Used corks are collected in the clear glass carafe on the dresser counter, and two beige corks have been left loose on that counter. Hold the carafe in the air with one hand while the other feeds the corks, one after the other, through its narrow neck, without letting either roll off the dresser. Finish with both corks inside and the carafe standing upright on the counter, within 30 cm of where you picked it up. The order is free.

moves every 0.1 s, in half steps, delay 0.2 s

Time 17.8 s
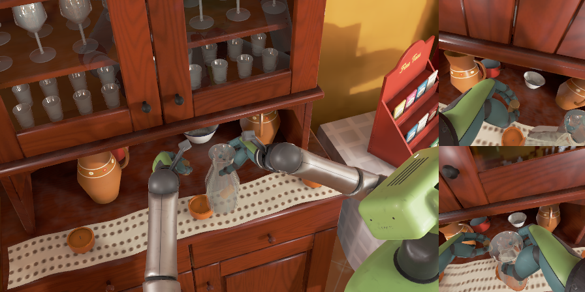C545 R495756491427569501503501600046t514515625i521574626m505578626r487575622l473569610e599773476 L470764496550571549570500429017t515469624i524437626m506436625r490458556l478458551e464759374

L540416471
L553430483496500501500
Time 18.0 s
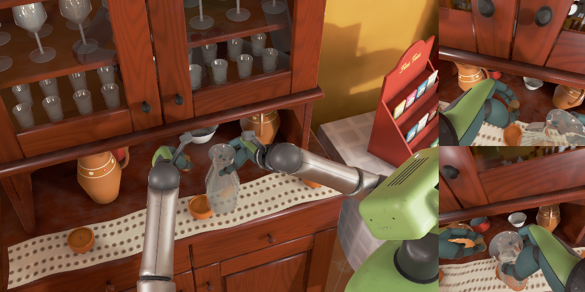C545 R495756491427569501503501600046t514515625i521574626m505578626r487575622l473569610e599773476 L471754491549573548570500429017t515469624i524437626m506436625r490458556l478458551e461755372

L569446494496500501500
L574462503
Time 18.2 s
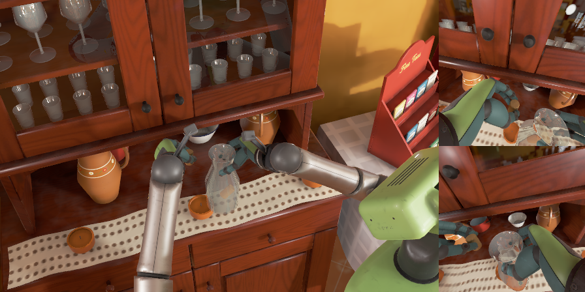C545 R495756491427569501503501600046t514515625i521574626m505578626r487575622l473569610e599773476 L475745488548574548570500429017t515469624i524437626m506436625r490458556l478458551e460751371

L568486507498500501500
L551504510499500503500
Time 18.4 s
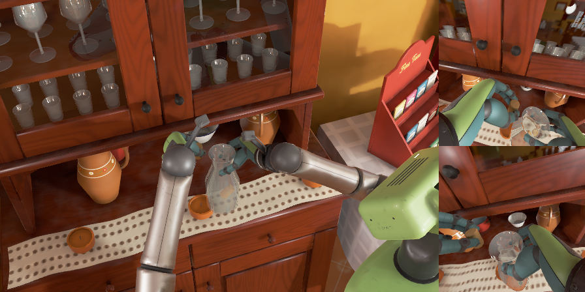C545 R495756491427569501503501600046t514515625i521574626m505578626r487575622l473569610e599773476 L482739487547575547570500429017t515469624i524437626m506436625r490458556l478458551e460748374

L533518508
L517526506
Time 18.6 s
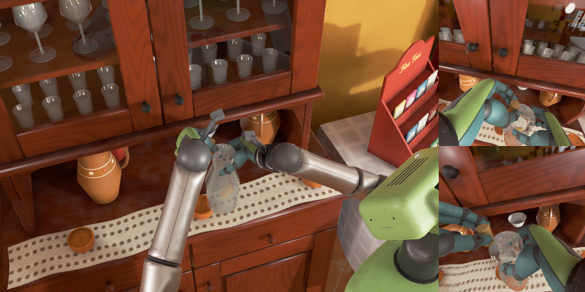C545 R495756491427569501503501600046t514515625i521574626m505578626r487575622l473569610e599773476 L490737487547575547571500429017t515469624i524437626m506436625r490458556l478458551e461747378

Rt504546484r500494499 L509524505
L503516503
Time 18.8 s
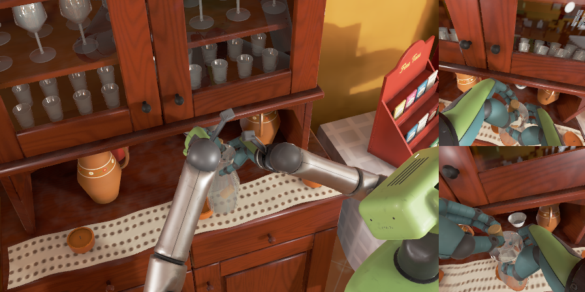C545 R495756491427569501503501600046t514515625i521574626m505578626r487575622l473569610e599773476 L494739488546575547570501429017t515469624i524437626m506436625r490458556l478458551e463749380

hold
L500502500
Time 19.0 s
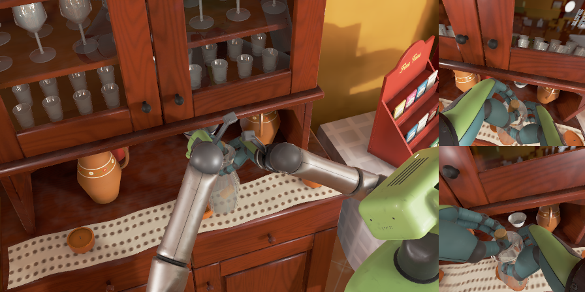C545 R495756491427569501503501600046t514515625i521574626m505578626r487575622l473569610e599773476 L495741489546575546570500429017t515469624i524437626m506436625r490458556l478458551e463750380

hold
hold
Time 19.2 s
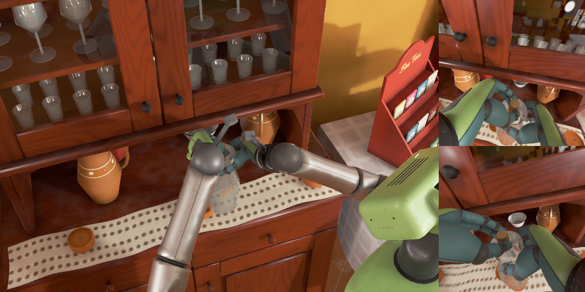C545 R495756491427569501503501600046t514515625i521574626m505578626r487575622l473569610e599773476 L495742489546575546570500429017t515469624i524437626m506436625r490458556l478458551e463751379

Lt500494498i499503499m500503499
Lt500499500i500501500m500501500
Lt500501500i500499500m500499500
Lt500501500i500498500m500498500
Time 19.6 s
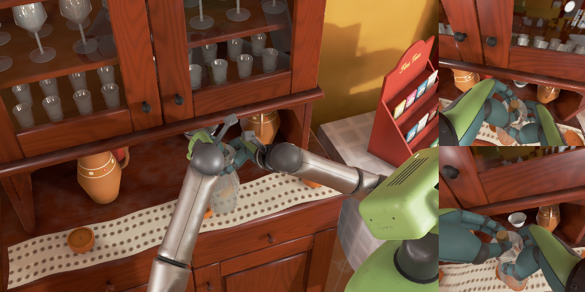C545 R495756491427569501503501600046t514515625i521574626m505578626r487575622l473569610e599773476 L495742489546575546570500429018t515469624i524437626m506436625r490458556l478458551e463751379

Lt500502500i500497500m500497500
Lt500502500i500497500m500497500
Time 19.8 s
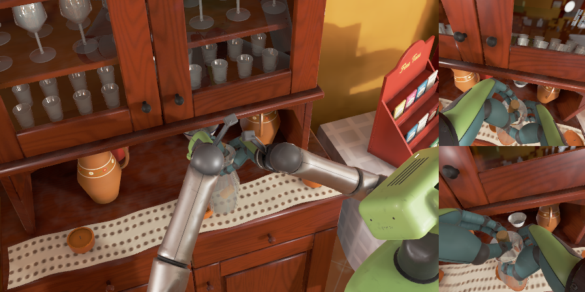C545 R495756491427569501503501600046t514515625i521574626m505578626r487575622l473569610e599773476 L495742489547575546570500429020t514470624i524436626m506435625r490458556l478458551e463751379

Rt505546484 Lt500504500i500496500r500501501l500501501
Lr501503503
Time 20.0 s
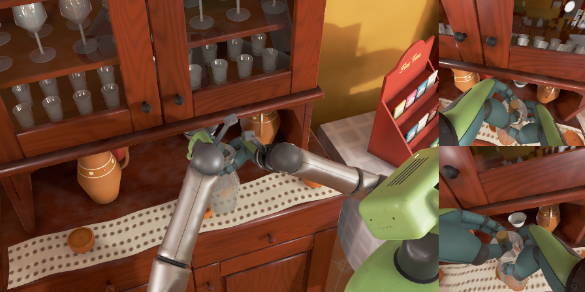C545 R495756491427569501503501600046t514515625i521574626m505578626r487575622l473569610e599773476 L495742489547575546570500429023t514472624i524434626m506433625r490458556l478458551e463751379

Lt501502500r500501506l501502505
Lr500501505l501501504
